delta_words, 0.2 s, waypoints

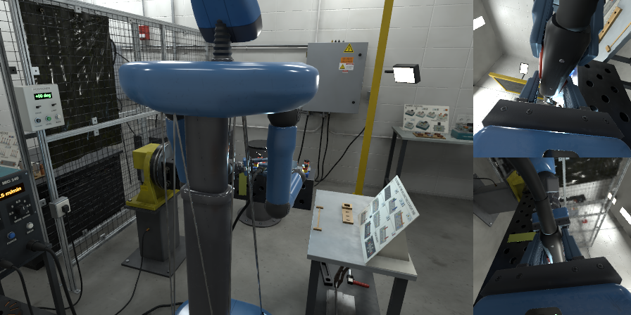R 141 541 1442, -74 7 67, -7 -100 2, 39. L 167 541 1511, 99 -8 10, 9 100 -3, 46. Base. Camera 791, 0 31 95, 100 -1 0

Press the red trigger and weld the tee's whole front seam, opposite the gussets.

R right 1 up 2 near 1 tipaway 1 close 10 L right 1 near 2 tipaway 0 close 9 B500500500
